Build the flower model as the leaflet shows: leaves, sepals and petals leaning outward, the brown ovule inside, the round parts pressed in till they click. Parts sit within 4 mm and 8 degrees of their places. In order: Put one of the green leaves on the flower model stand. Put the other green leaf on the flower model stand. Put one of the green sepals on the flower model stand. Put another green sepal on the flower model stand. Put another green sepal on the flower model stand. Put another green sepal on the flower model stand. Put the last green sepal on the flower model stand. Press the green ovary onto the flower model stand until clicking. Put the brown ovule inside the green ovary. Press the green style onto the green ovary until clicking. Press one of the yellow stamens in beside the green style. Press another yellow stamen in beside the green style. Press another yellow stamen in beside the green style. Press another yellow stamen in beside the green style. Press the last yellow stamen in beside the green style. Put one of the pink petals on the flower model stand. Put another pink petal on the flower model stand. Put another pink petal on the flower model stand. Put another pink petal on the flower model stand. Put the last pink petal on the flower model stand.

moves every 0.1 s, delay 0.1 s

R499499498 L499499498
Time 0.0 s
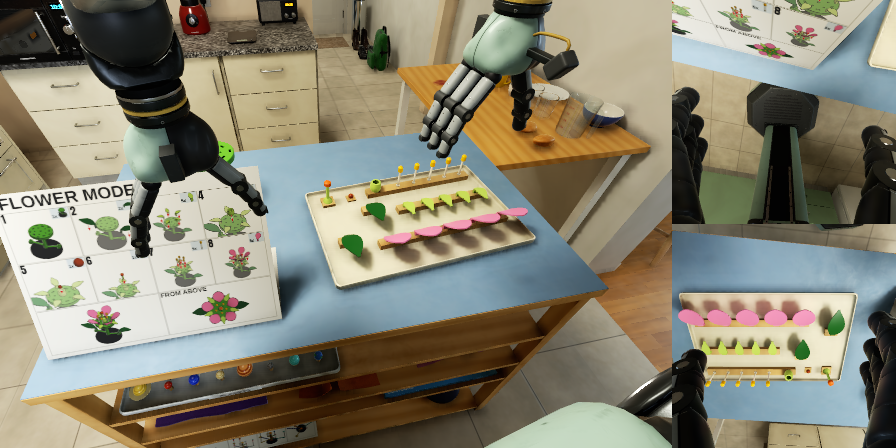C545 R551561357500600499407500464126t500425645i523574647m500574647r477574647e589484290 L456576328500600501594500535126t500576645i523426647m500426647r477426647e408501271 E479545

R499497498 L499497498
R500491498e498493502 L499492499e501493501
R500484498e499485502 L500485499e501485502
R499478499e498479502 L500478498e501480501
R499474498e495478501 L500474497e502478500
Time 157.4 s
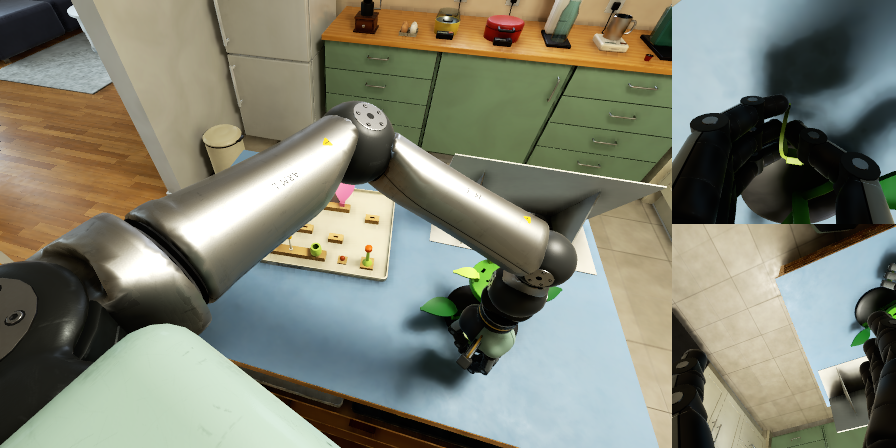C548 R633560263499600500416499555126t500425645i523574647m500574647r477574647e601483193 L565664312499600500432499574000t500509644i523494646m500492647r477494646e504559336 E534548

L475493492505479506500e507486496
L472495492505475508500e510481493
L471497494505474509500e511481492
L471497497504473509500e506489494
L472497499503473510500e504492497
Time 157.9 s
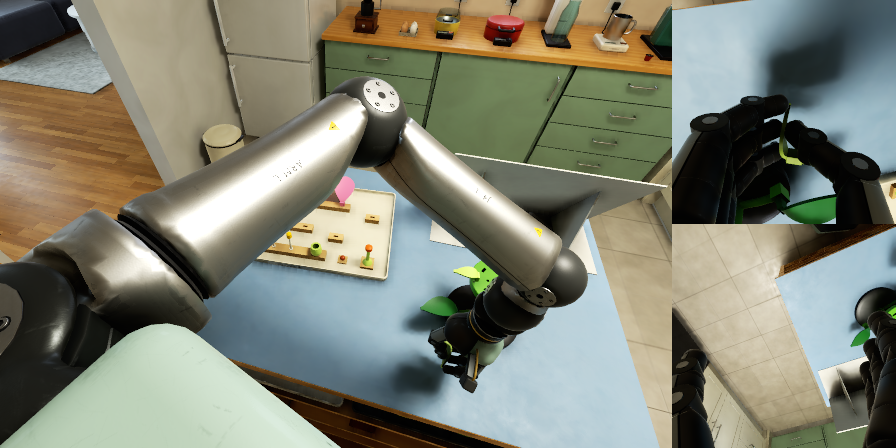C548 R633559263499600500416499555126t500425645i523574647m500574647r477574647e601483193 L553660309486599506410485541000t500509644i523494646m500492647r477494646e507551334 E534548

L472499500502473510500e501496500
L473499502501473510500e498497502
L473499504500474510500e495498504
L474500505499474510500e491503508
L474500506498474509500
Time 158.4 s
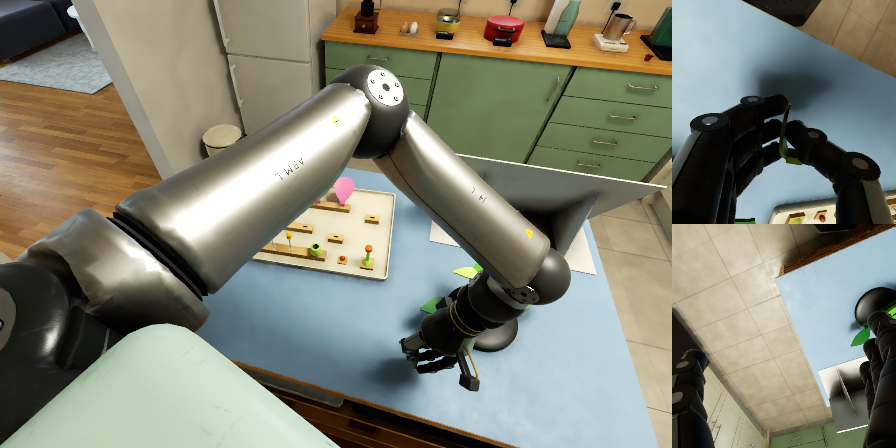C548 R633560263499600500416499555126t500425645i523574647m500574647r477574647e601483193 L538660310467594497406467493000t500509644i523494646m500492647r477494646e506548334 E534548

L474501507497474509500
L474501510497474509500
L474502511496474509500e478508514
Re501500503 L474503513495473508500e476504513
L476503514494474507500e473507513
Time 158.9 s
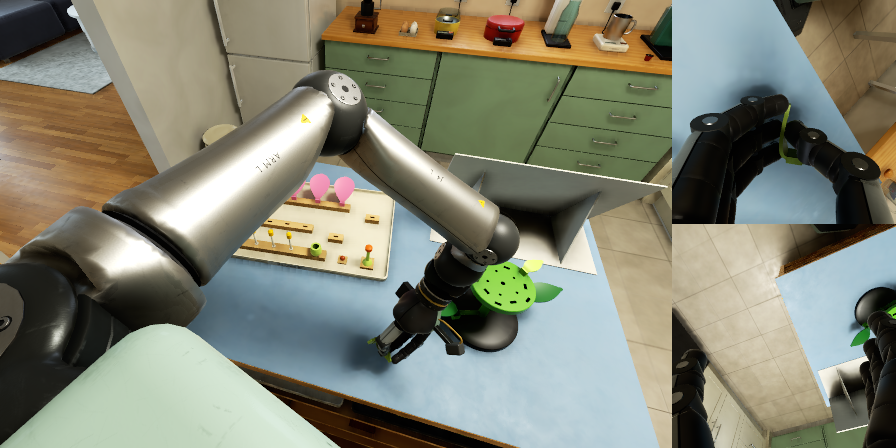C548 R633559263499600500416499555126t500425645i523574647m500574647r477574647e600482193 L524660314459587473427451452000t500509644i523494646m500492647r477494646e495553342 E534548

L475505516493474506500e468512514
L475508516492474506500t500496499m500506498r500500501
L478509518493476505500
L481513516494481503500
L487517510496487502500
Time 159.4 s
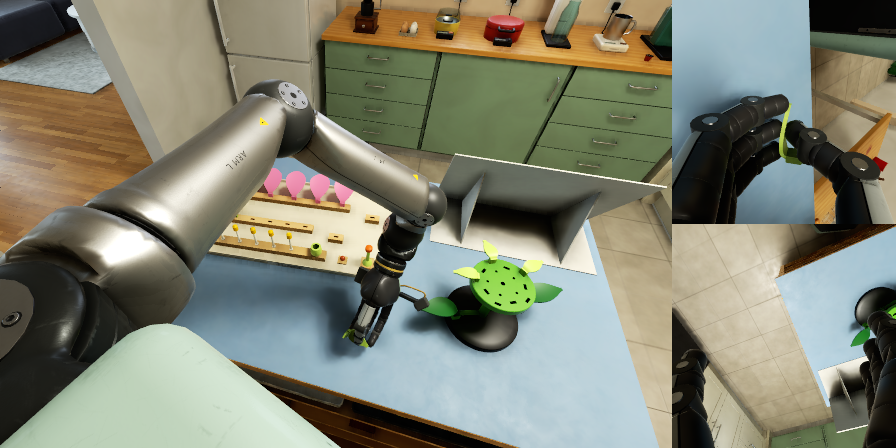C548 R633560263499600500416500555126t500425645i523574647m500574647r477574647e601483193 L512664322469577444463436432000t500509645i523494646m500492647r477494647e478560349 E534548

L494519505498493501500
L498512501
L499504499
hold
hold
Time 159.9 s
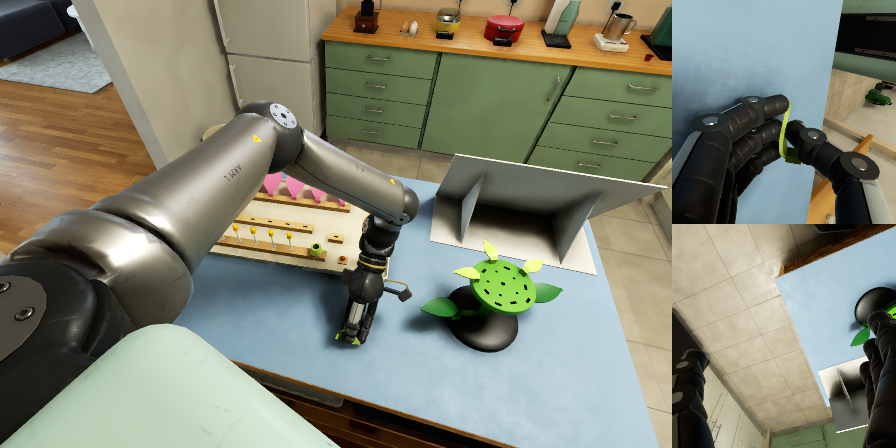C548 R633560263499600500416500555126t500425645i523574647m500574647r477574647e601483193 L509671325476574437473433431000t500509645i523494646m500492647r477494647e474567349 E534548

L498502500
L499505500
L499504499
L499502499t500497499m500505498r500501499
L499501499t500499500m500502500r500501500
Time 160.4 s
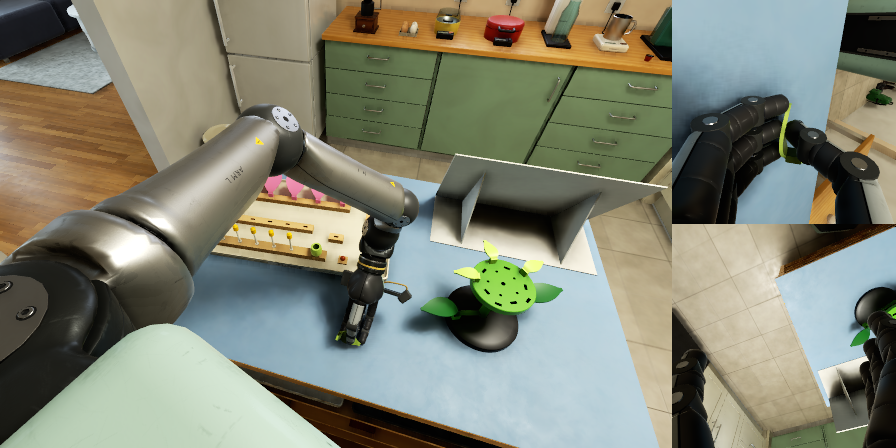C548 R633560263499600500416500555126t500425645i523574647m500574647r477574647e601483193 L509673325476574437473433431000t500509645i523494646m500492647r477494647e475568349 E534548

Lt500501500i500499500m500499500r500499500
hold
Lt500501500i500498500m500499500r500498500
Lt500501500i500498500m500499500r500498500
Lt500503500i500496500m500497500r500496500
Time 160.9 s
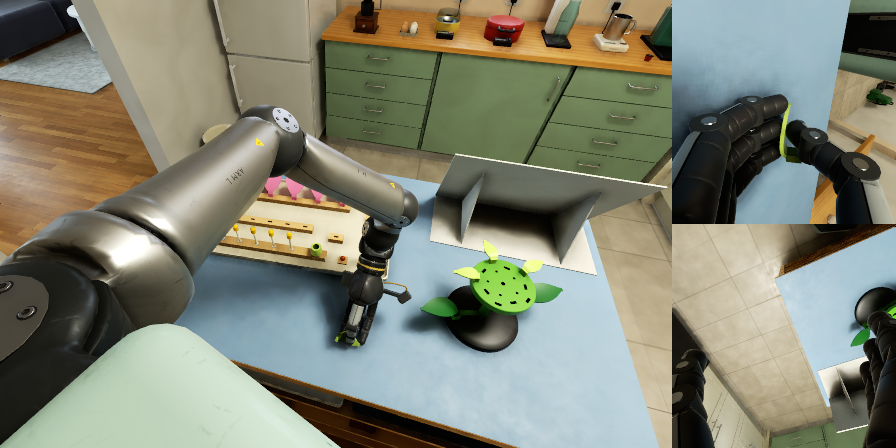C548 R633560263499600500416500555126t500425645i523574647m500574647r477574647e601483193 L509673325476574437473433431002t500511645i523493646m500491648r477493647e475568349 E534548

Lt500504500i500497500
Lm500497499r500497500
Lt500501500i500498501r500497500
Li500498501r500498500
L500497501r500499500
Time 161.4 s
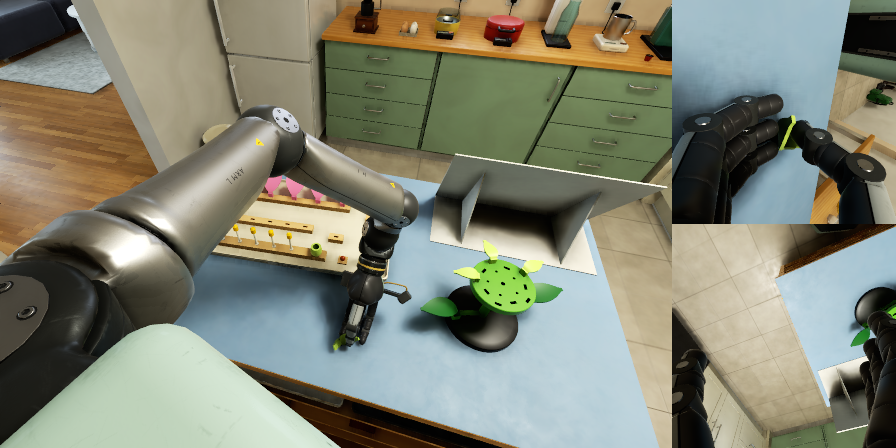C548 R633560263499600500416500555126t500425645i523574647m500574647r477574647e601483193 L509673325476574437473433431009t500514645i523490646m500488647r477488647e475568349 E534548

L500495503
L501493504i500499500
L501491505m500501500
L502486507
L504481510
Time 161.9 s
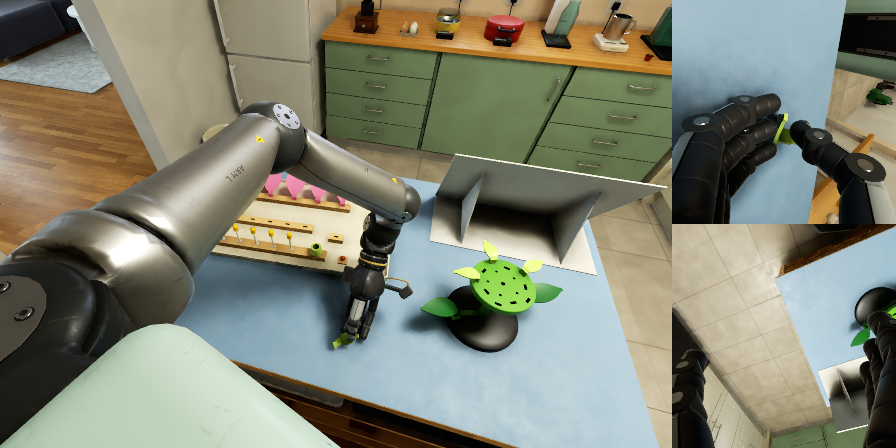C548 R633560263499600500416500555126t500425645i523574647m500574647r477574647e601483193 L510670327476574438473433431009t500514645i523488646m500487647r477487647e476566349 E534548

L505472512
L504464513e506474500
L503461511e506469501
L502465507e505473498
L500479503
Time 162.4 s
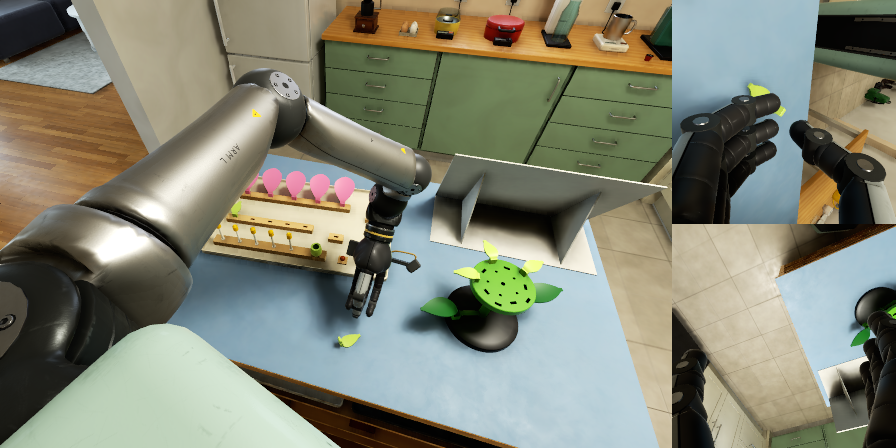C548 R633560263499600500416500555126t500425645i523574647m500574647r477574647e601483193 L512655334476574438473433431008t500514645i523488646m500488647r477487647e477554349 E534548

L499492500
hold
hold
hold
hold
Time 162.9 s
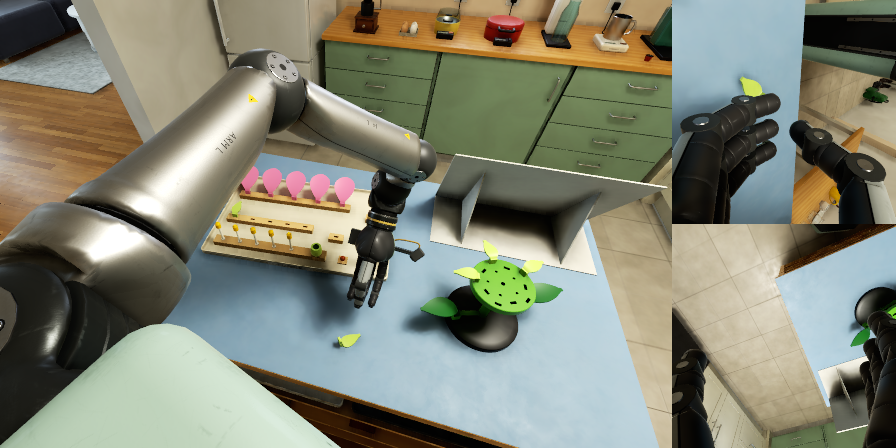C548 R633560263499600500416500555126t500425645i523574647m500574647r477574647e601483193 L513649335476574438473433431008t500514645i523488646m500488647r477487647e477550349 E534548

L499500498
hold
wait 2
Lt500503501i500495502m500497501r500495502
Lt500518505i500480505m500482505r500475505
Lt500538506i500440500m500460505r500450503
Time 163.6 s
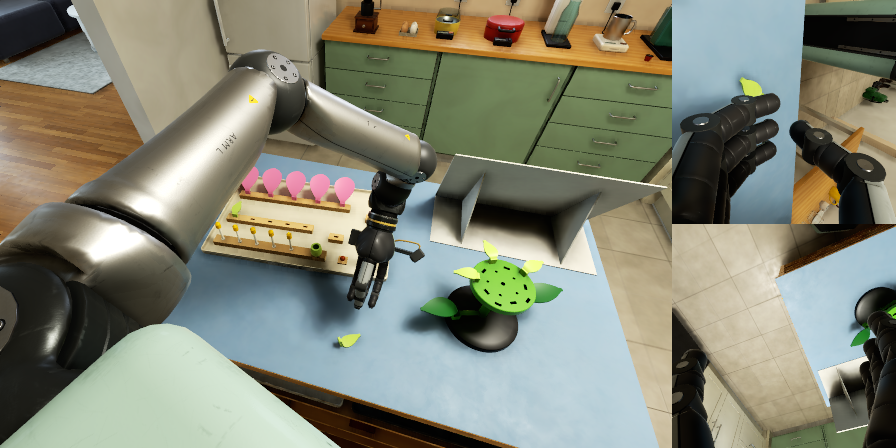C548 R633560263499600500416500555126t500425645i523574647m500574647r477574647e601483193 L513650334475574438473433431009t500514645i523487647m500487647r477486647e477551349 E534548

Lt500554500i500422485m500448500r500431490
Lt500544496i500436478m500456495r500443484
Lt500528494r500466485
Lt500516495i500485489r500484490
Lt500508497r500492493
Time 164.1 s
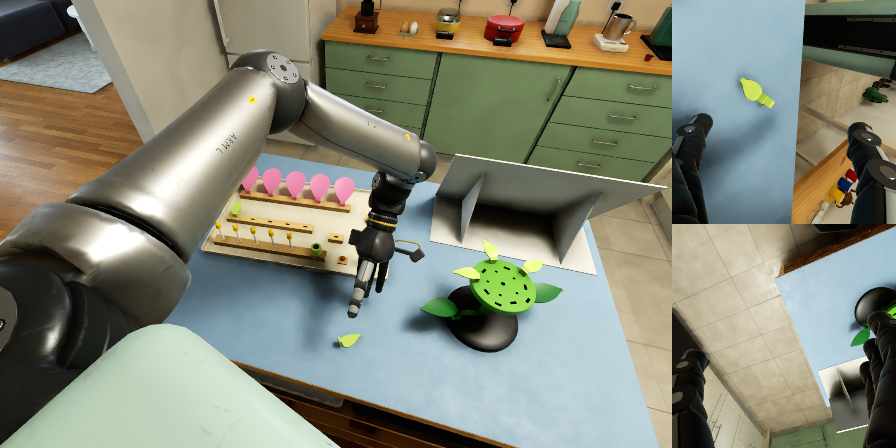C548 R633560263499600500416500555126t500425645i523574647m500574647r477574647e601483193 L513650334475574438473433431120t500568648i523404634m500429648r477410639e477551349 E534548

Lm500499499r500495495
L496500498503499495500t500498499m500503500r500493494
L493499495508496485500t500494500m500507500e440494511
L491498494512493476500t500491500m500509500e411493510
L490500493515492471500t500490499m500510499
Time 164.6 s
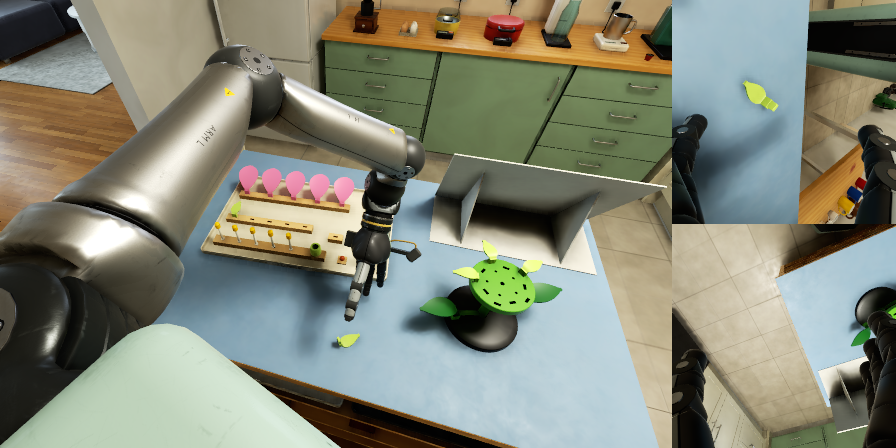C548 R633560263499600500416499555126t500425645i523574647m500574647r477574647e600483193 L511650334484579441468440427124t500571646i523397629m500430647r477400632e463549352 E534548

L490503492516491469500t500491499m500510499r500499499
L490508490517491467500t500493499m500510499
L490512488518490464500t500494500m500510500
L489516485517485470500t500494500m500511500
L486521483512476482500t500493500m500511500
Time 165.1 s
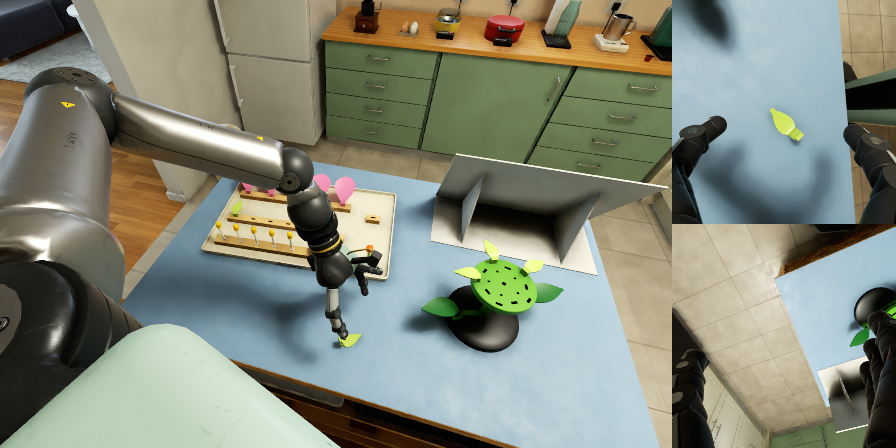C548 R634559263499600500416500555126t500425645i523574647m500574647r477574647e602483193 L509653330542585469459488410095t500559645i523397629m500446646r477397629e413556343 E534548

L486523483506467492500t500492500m500511500
L489522484503460497500t500491499m500511500
L492520487501460500500t500491499m500512500
L493520489500465500500t500491500m500512500e508528500
L495516492500476500500t500491500m500512500e507527499
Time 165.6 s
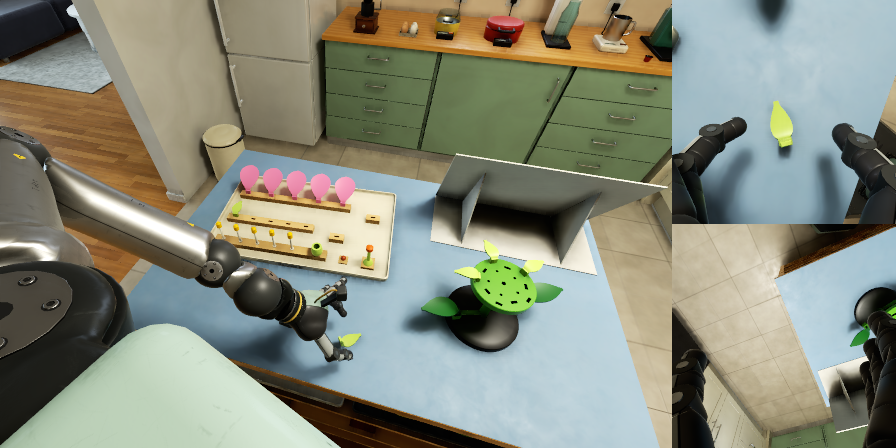C548 R634559264499600500416500555126t500425645i523574647m500574647r477574647e602483194 L504664324560579513517503402068t500549645i523397629m500463646r477397629e397566331 E534548

L496508495501489500500t500491500m500512500
L498502498501497500500t500491500m500511500
Lt500490500m500505500
Lt500489500m500504500
L500500498t500488500
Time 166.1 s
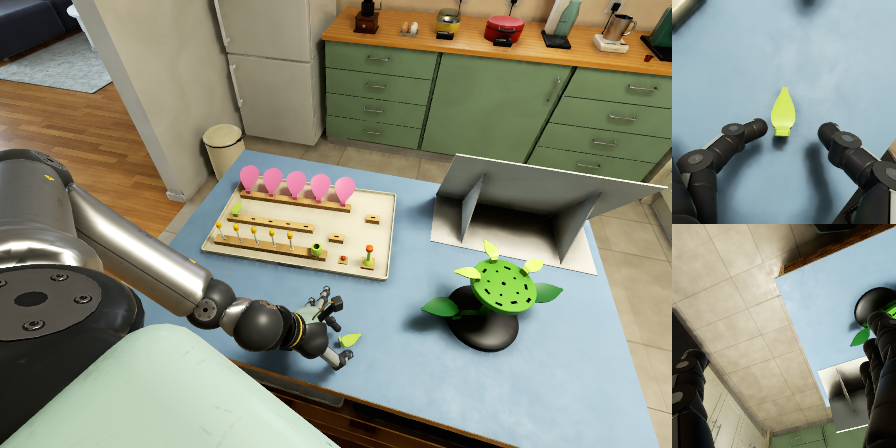C548 R634559264499600500416500555126t500425645i523574647m500574647r477574647e602483193 L502668323556579526539504408039t500536645i523397629m500479647r477397629e398573331 E534548

Lt500488500
Lt500497499m500506498r500501500
Lt500488496i500503502m500521492r500503503
Lt500498500i500501500m500499500r500499500
Lt500497501i500499499
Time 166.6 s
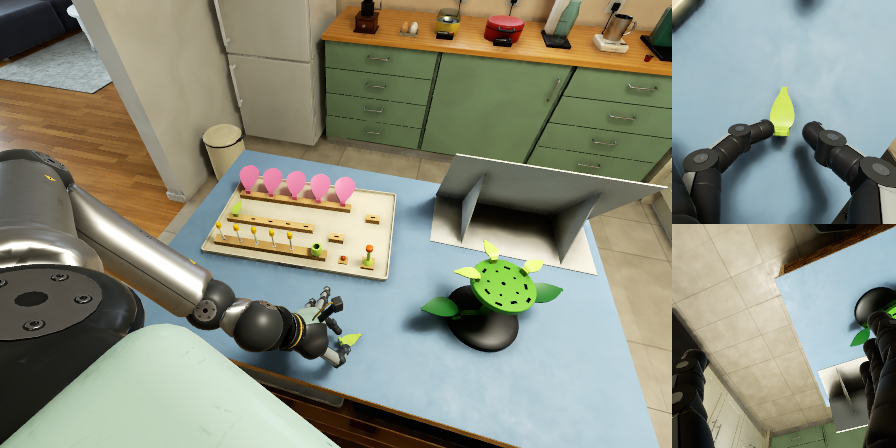C548 R634559264499600500416500555126t500425645i523574647m500574647r477574647e602483193 L502668322556579526539504408017t500523644i523398630m500488644r477399630e398573331 E534548

Lm500489504
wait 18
L500499499
hold
hold
L500504500
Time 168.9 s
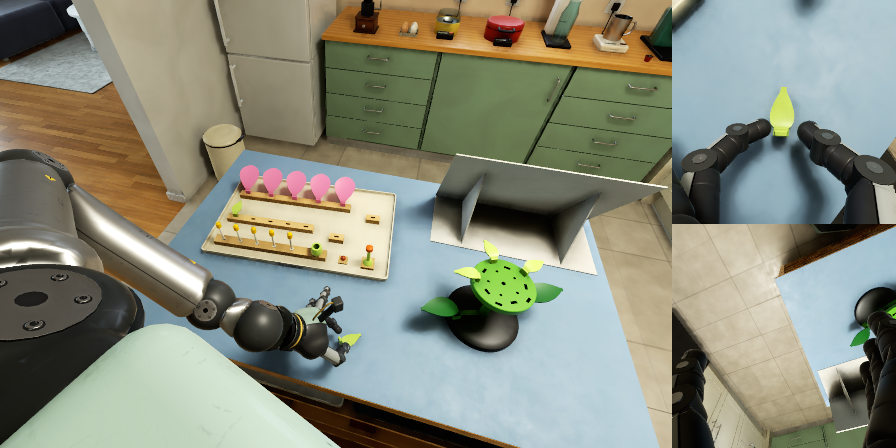C548 R634559264499600500416500555126t500425645i523574647m500574647r477574647e602483193 L502668322556579526538504408021t500520645i523397629m500482647r477398630e398573331 E534548

L500510500500499500500
L500513500
L499513500
L499510499
L499506499
